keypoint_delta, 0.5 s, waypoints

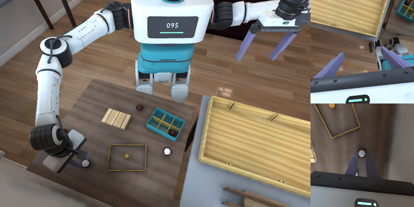R -280 678 163, 1 100 0, -48 0 -88, 25. L 413 426 512, 0 100 0, -100 0 -4, 128. Base. Camera 735, 2 84 55, 100 -2 0

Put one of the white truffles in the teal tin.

R500530500504501507495500491
